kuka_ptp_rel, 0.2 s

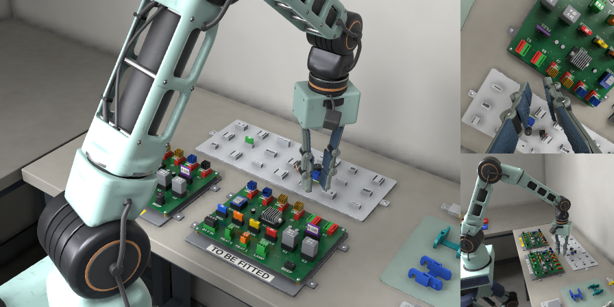R joints 16 23 13 105 -7 54 -52, 495 -40 81, -1 -1 -100, -80 60 0, 22. Torso joints 313. Base. Camera -336 -493 749, 66 51 -55, 63 -78 3

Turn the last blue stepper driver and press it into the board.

PTP_REL {A1 -5.54, A2 4.51, A3 -3.06, A4 -6.99, A5 0.54, A6 2.12, A7 17.45}
